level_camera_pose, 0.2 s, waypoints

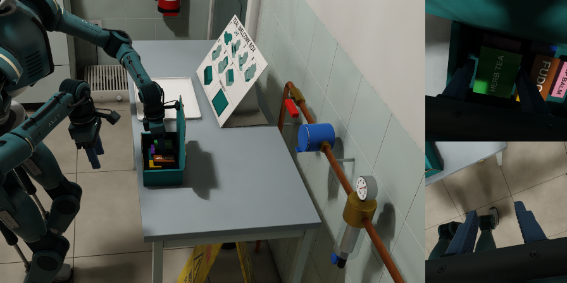R -241 923 1115, 21 98 0, 1 0 -100, 50. L -87 1118 1437, 20 98 2, 13 0 -99, 57. Base. Camera 1948, 5 60 80, 100 -7 0
R440731529521598500501500400050 L478780609520598502513500401057 B500500500

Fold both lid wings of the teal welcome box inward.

L478773609521598502513499401057 B500501500
